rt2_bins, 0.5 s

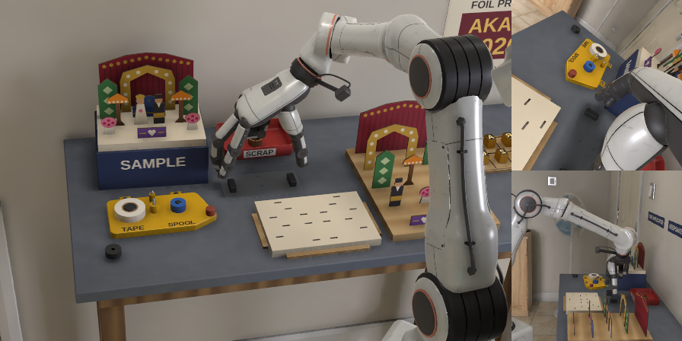R 550 -233 58, 0 0 -100, 72 70 0, 136, tips 21 -15 175, 34 148 177, 9 149 178, -14 57 94, -30 55 85. Camera -136 987 1025, 41 -71 -58, -85 -52 4

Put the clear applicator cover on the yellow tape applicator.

0 128 128 101 128 128 130 0 128 128 128 128 128 128 128 128 128 128 128 128 128 128 128
